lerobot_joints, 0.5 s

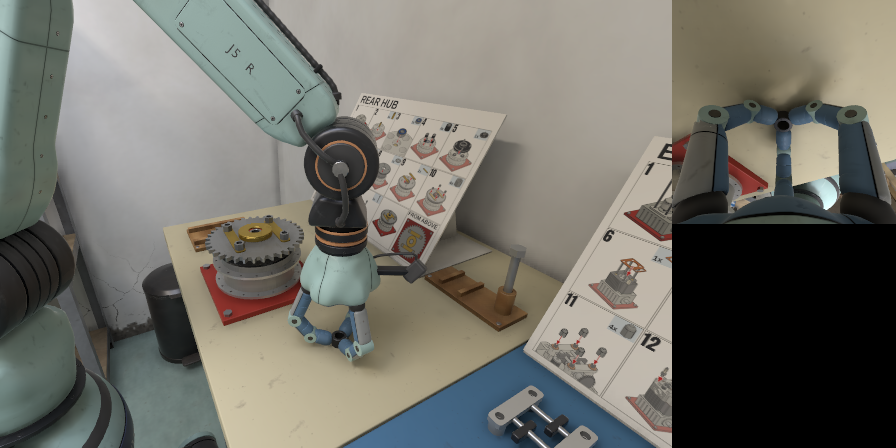R joints 31 3 123 9 44 117, 309 -182 2, 0 0 -100, -89 -45 0, 16, tips 0 -17 132, 13 7 132, -14 8 132. Torso joints 126. Base. Camera 108 -483 345, 49 76 -42, 84 -54 1
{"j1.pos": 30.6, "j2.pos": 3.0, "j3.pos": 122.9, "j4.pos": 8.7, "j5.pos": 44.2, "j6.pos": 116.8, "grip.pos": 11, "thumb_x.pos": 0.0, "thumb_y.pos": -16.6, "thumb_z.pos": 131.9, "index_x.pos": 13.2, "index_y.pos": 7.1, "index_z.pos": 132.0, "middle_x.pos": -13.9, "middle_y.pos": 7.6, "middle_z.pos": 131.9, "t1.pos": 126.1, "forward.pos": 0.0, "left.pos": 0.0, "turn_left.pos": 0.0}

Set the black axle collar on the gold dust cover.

{"j1.pos": 30.8, "j2.pos": 1.3, "j3.pos": 121.9, "j4.pos": 8.4, "j5.pos": 47.0, "j6.pos": 117.1, "grip.pos": 0, "thumb_x.pos": 0.0, "thumb_y.pos": -14.3, "thumb_z.pos": 130.3, "index_x.pos": 8.7, "index_y.pos": 4.8, "index_z.pos": 128.9, "middle_x.pos": -9.3, "middle_y.pos": 4.8, "middle_z.pos": 129.7, "t1.pos": 126.2, "forward.pos": 0.2, "left.pos": -0.1, "turn_left.pos": 0.0}
